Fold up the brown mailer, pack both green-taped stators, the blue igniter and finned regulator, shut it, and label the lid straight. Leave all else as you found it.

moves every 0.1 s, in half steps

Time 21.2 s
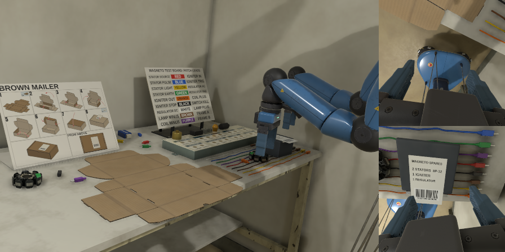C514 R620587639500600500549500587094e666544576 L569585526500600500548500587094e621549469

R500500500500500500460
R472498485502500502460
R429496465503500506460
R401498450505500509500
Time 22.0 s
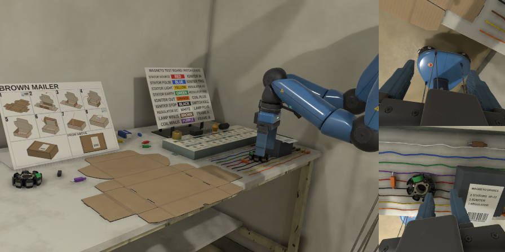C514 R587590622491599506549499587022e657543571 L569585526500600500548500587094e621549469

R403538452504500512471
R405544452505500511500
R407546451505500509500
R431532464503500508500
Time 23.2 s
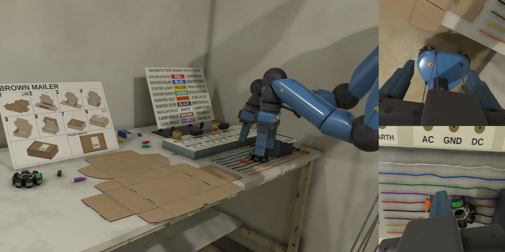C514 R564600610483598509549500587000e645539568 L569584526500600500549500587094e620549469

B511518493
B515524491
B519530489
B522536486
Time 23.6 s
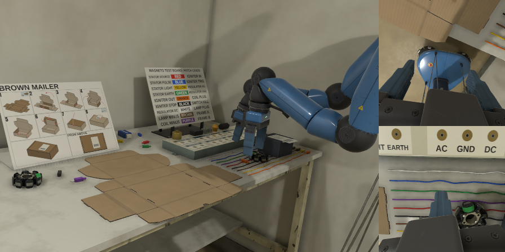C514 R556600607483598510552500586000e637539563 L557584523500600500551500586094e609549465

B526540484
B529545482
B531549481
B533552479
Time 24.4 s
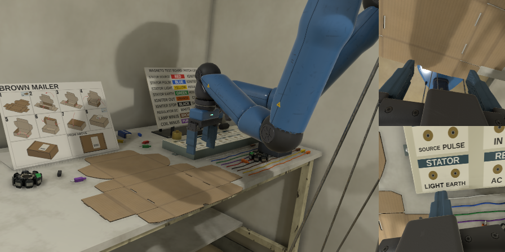C514 R522600598485598512562500578000e599539545 L513585514500600500562500579094e559549451

B536555478
B534553479
B532550480
B530547481
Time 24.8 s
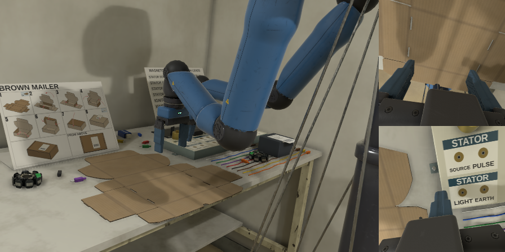C514 R505600595486598513567500574000e577539537 L491585512500600500567500575094e531549446

B527543483
B524538485
B520533487
B517527490
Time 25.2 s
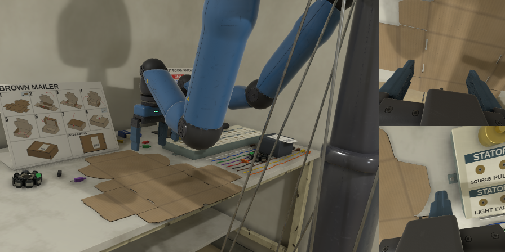C514 R492600593486598513570500571000e561539532 L475585511500600500570500572094e511549443

B513520492
B509513495
B504507498
hold
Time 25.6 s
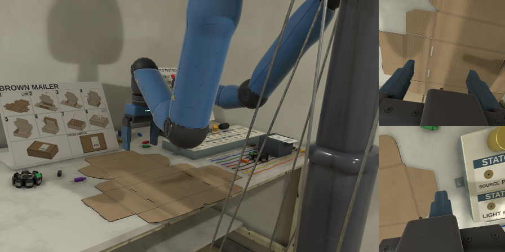C514 R488600593487598514571500570000e555539531 L470585511500600500571500571094e504549442

hold
hold
hold
hold
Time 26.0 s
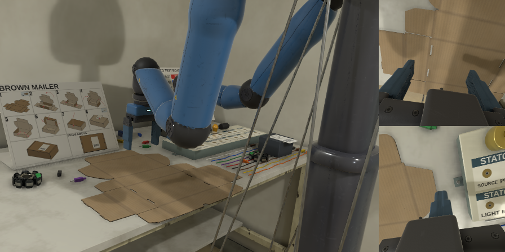C514 R489600593486598514571500570000e555539531 L470584511500600500571500571094e504549442

hold
hold
hold
R502504500 L494502501500500500460
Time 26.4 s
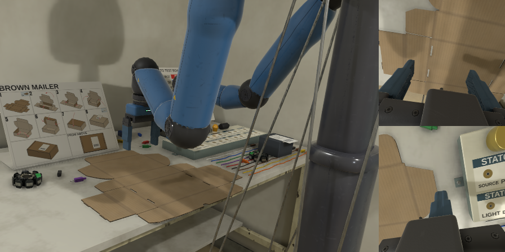C514 R489600593486598514571500570000e555539531 L470585511500600500571500571094e504549442

R502528500 L451522512504500503460
R502550500 L407542526507500507460
R502540500 L387550533509500509500
L383552533509500511500
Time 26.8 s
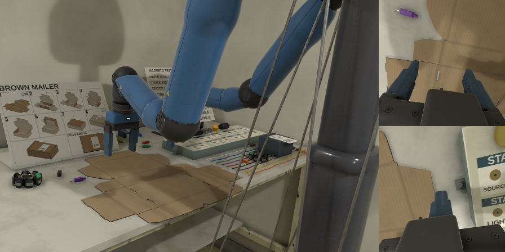C514 R489608593486598513571500570000e555538531 L450594517496600505571500571073e498547447

L385550531509500511460
L387548529511500511460
L387548531511500511460
L393546528509500511463
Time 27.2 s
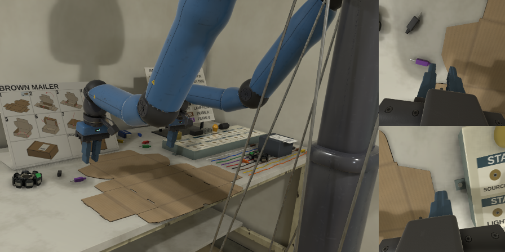C514 R490608593486598514571500570000e555538531 L425605523489599512571499571015e486541455

L434528517
L479508507502500504500
L498498500
hold
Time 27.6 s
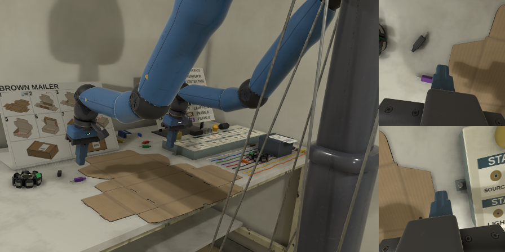C514 R489608593486598513571500570000e555538531 L420608524487598513571500570000e481538458

hold
hold
R496528501 L501528504
R496550499 L502552504
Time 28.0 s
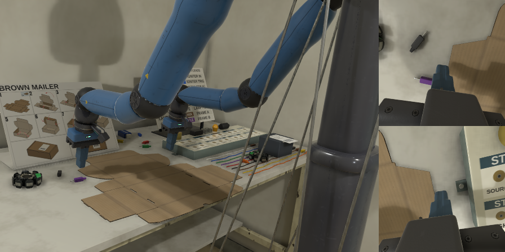C514 R489612593487598513571500570000e555538532 L420612525487598513571500570000e481538459

R498540498 L502542502
R500518500 L500518502
R502508498 L502508500
R502506498 L502506498
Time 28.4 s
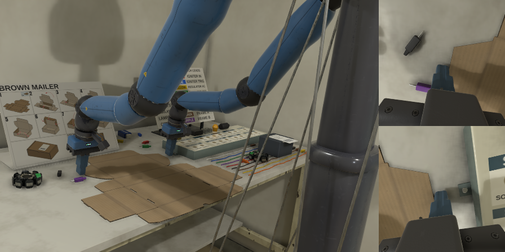C514 R489616593486598513571500570000e553537533 L420616525487598514571500570000e480537460

R500508500 L502508498
R500510500 L500508500
R496506497 L503506506
R493500495 L507502507
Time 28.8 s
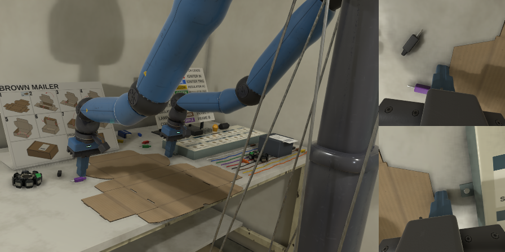C514 R488618592486598514571500570000e553536533 L421618525487598513571500570000e479536461

R491500493 L509498509
R491498491 L509498507
R493492493 L505492505
R495484493 L505484505
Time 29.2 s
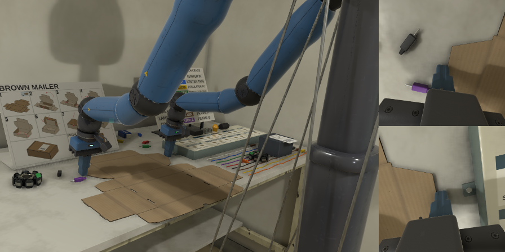C514 R488617592487598514571499570000e552537532 L421617526486598513571501571000e480536461

R493478493 L507476507
R491474489 L511472509
R488470487 L513472510
R488472485 L514474512
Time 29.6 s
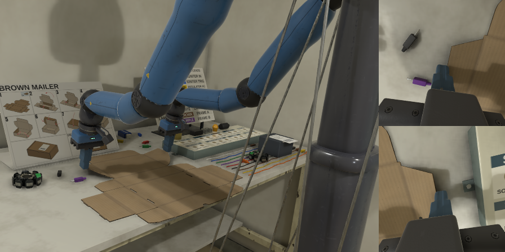C514 R487611591487598514571499570000e553538531 L422611527486598513571501571000e482537460

R491484489 L511484509
hold
hold
R505506505489498511500 L496508497511504489500
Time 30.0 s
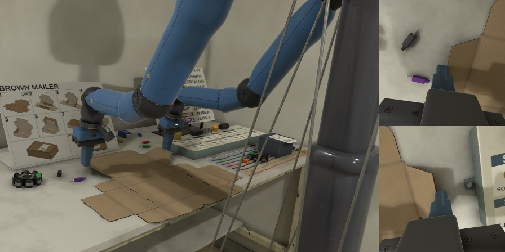C514 R486610590486598513571501571000e553538530 L423610528487598514571500570000e482538460

R514514514480494521500 L486514488520506479500
R514524514477494523500 L484522488523506477500
R507528509477494523500 L491528493523506477500
R500522502478494521500 L498524498522504479500
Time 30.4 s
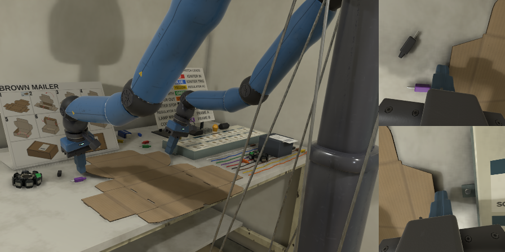C514 R489615593469595495565525572000e556536537 L421615525505595531572476565000e476536457

R496512497482496518500 L504512503518504482500
R493504493486496516500 L507502507514504486500
R493498489489496511500 L509498507511504489500
R493486491493498509500 L509488507509502491500
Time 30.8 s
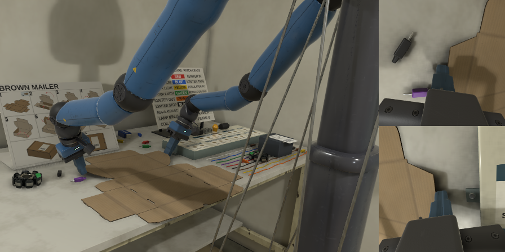C514 R487616592460590485560538570000e556534541 L421616527515590540571462559000e471534457

R490478487493498507500 L513478510507502493500
R483470480 L520468516503502496500
R477462475 L527462523
R469466466500500500500 L534466530500500500500
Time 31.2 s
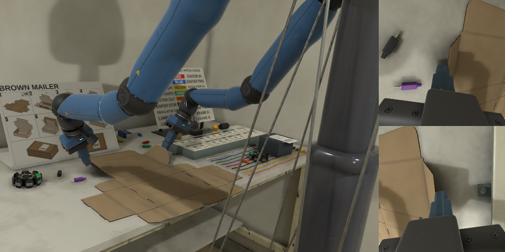C514 R484608588458589484559541570000e558536539 L425608530517589542570459558000e474536456

R463476460502500498500 L541476535498500502500
R458494457503500496500 L546494541496500502500
R456510455503500494500 L544510543495498505500
R461516461507502491500 L539516539493498507500
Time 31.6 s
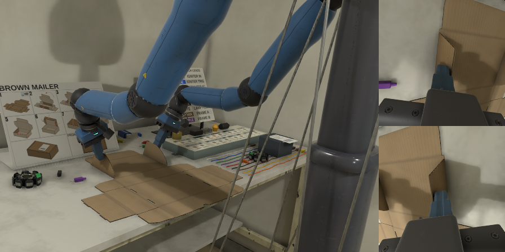C514 R475607580461591487561536570000e555537534 L434607539513591539571464560000e479537458

R465520464509502491500 L537520534491498509500
R472526469511502491500 L530526526489498511500
R479530476511504489500 L523528521487496512500
R486528484512504486500 L516528516487496512500
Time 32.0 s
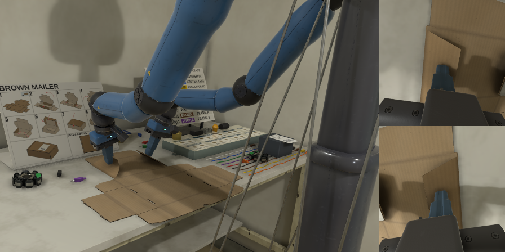C514 R470612574469595495565525571000e550536530 L440612544505595531572476565000e483536463

R489524489512504486500 L511524511489496511500
R493518493511504489500 L507516507489496511500
R496510497509502493500 L502510504491498509500
R498504498505500495500
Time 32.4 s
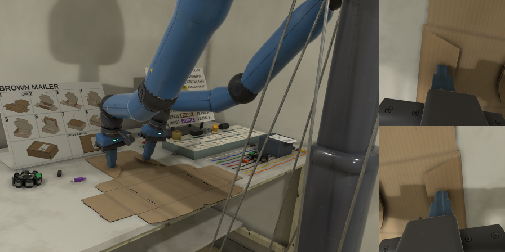C514 R468616572476597504568514572000e546535528 L441616545497597524572486567000e484534468

L500500500498500502500
hold
hold
hold
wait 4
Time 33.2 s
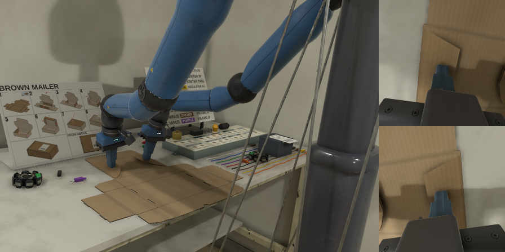C514 R468616572477597504568514572000e545534528 L441616545496597523573487568000e484534468

R516466516497500504500 L484468484505500495500
R538436531493498507500 L469438466507502491500
R564444530496500501500 L470444437499502496500
R583466520499502490500 L479466416490500501500
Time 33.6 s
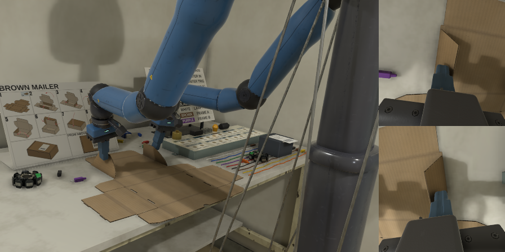C514 R478606578476597501568516571000e553539528 L435606535500597524573484567000e485538460

R595488504500502484500 L494488404484498500500
R602502491499500480500 L507502398480498501500
R605508483499500480500 L513508396480498501500
R605510483499502480500 L513510396480498499500
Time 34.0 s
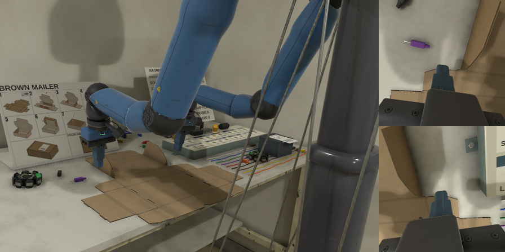C514 R500606576489599501570507571000e564545522 L437606513499599511572493569000e490545449

R603514483497502480500 L513514398480498499500
R591520484498502482500 L513520410482500500500
R555536489498500488500 L511536444488500500500
R519548493 L505548479
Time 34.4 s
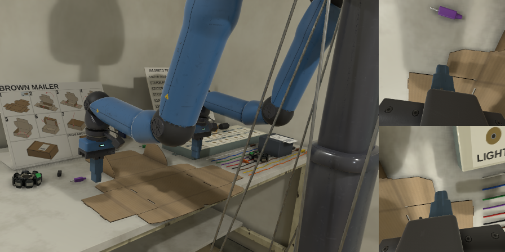C514 R516610573499600500571501570000e572548517 L440610498500600501571500570000e496548441

R504540498 L501540496
R500522500 L500522500
R500512500 L500512500
R500510498 L500508500
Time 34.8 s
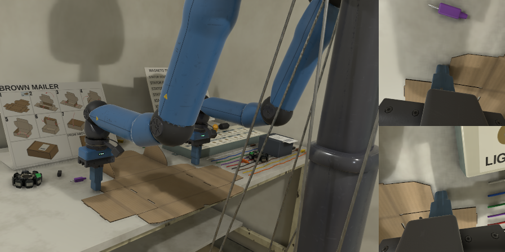C514 R516617573500600500571500571000e572548517 L440617498500600500571500570000e495548441

R502508498 L502508500
R500508498 L502510500
R496506497 L502506504
R493502495 L505500507
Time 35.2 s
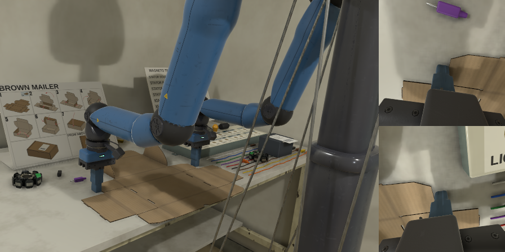C514 R515618572500600500571500570000e572548517 L440618498500600500571500570000e495548441

R493500493 L509500509
R491498493 L509498507
R493490493500500500500 L507490505
R493480491 L507480507
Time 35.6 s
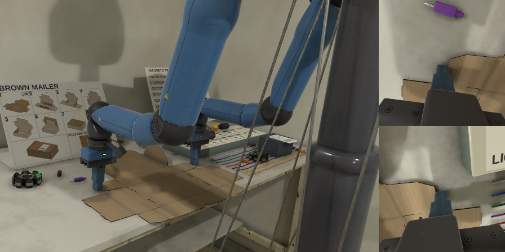C514 R515617572501600501571499570000e571548517 L441617499499600499571501570000e496548442

R491470489 L509470509
R489466489 L513466510
R486466486 L516466512
R486468484 L516470514
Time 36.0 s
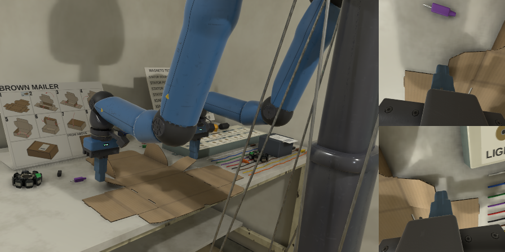C514 R513609571501600501571499570000e571548516 L442609500499600499571501570000e496548441

R488482487 L512482513
L507496507
hold
hold
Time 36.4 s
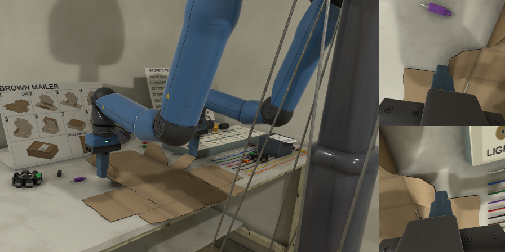C514 R513608570501600501571499570000e571548516 L443608501499600500571501570000e497548442

R507510505489500511500 L493510495511500489500
R516520514478500521500 L484520486520500479500
R516532516477500523500 L484532484523500477500
R510538513479500523500 L491538489523500477500
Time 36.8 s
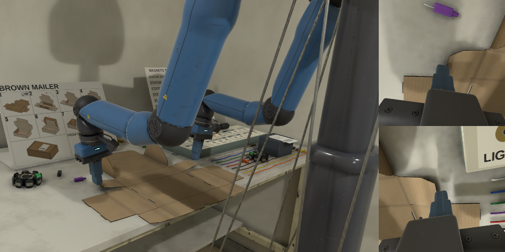C514 R515613572487598486570519569000e573548518 L441613499514598513570481569000e494548440

R502532504479500523500 L498530498522500479500
R496516497480500521500 L502516504520500481500
R493504493486500516500 L507506507514500484500
R491496491491500511500 L509496509511500489500
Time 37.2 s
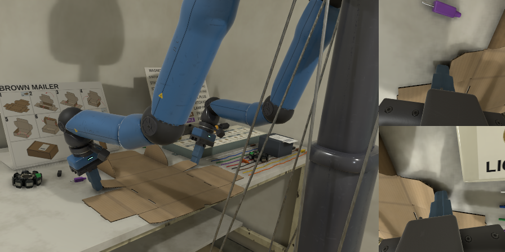C514 R514616572474593474566537565000e574547522 L441617500526593526566463565000e490547439

R491482489493500509500 L509482509509500493500
R488468487493500507500 L513468510507500493500
R483458480 L520458518
R474454471 L529454524
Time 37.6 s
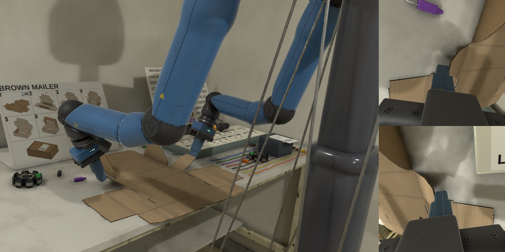C514 R511609569470591471565542564000e575547521 L444609502530591530565458564000e491547439

R465458464 L536456532
R460464459502500498500 L541464539498500502500
R456482453503500496500 L548484544495500505500
R451502452505500493500 L551504548493500507500
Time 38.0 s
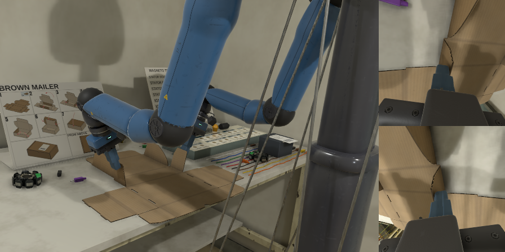C514 R502603559472592473566539565000e573548517 L454603511527592527566462565000e495548440

R456524459507500493500 L544524543493500507500
R466540468509500491500 L533540534493500507500
R474542473511500489500 L525540525491500511500
R477534479513500488500 L521532520488500514500
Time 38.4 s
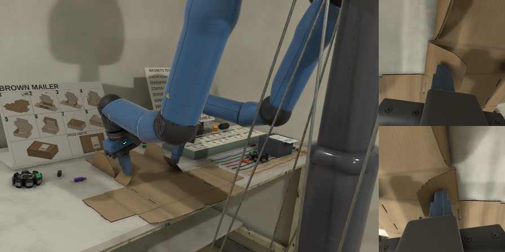C514 R495611552480596480569528567000e570548515 L461611518520596520569472567000e497548443

R484528486513500488500 L516528514487500512500
R491522491511500489500 L509524511489500511500
R495518495511500489500 L507520505489500511500
R498514496509498491500 L504514503491500511500
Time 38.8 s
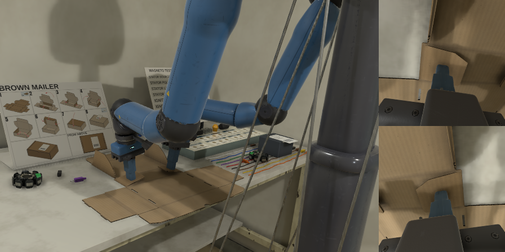C514 R493616551489599489570516569000e567547514 L463616520511599511571484569000e498547447

R498508498505500495500 L502506502495500507500
hold
L500500500
hold
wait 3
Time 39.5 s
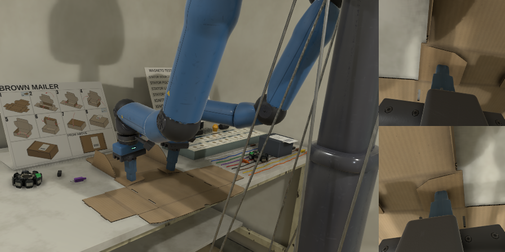C514 R493616550490599490571514569000e566547514 L463616521510599510571486569000e498547447

R518464516497500504500 L482464484503500496500
R538430531493500507500 L467432462507500493500
R564438526498500500500 L472438435502500498500
R588464513505500493500 L485464413493500505500
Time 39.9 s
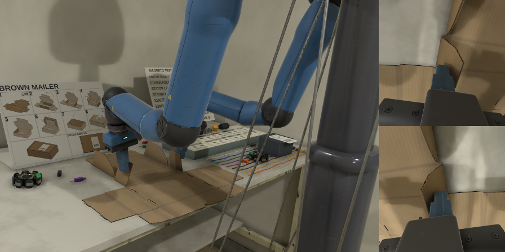C514 R503605556488599489570516569000e571549513 L457605510511599512570484569000e499549442

R600486495509500491500 L501486399489500509500
R604500481511500489500 L517500393489500511500
R608506474511500489500 L522506392489500511500
R605506472509500489500 L527506394489500509500
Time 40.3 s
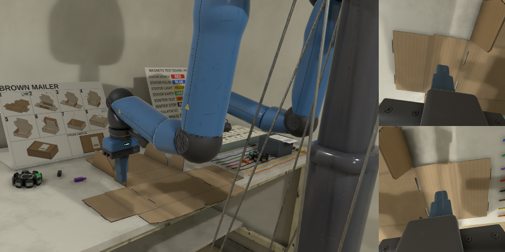C514 R526605552495600496571506570000e586551502 L461605487503600504571495570000e510551427

R602508465507500491500 L533510397491500507500
R597512455507500493500 L542512404493500505500
R590516444 L553516411
R579520439 L558520418498500502500
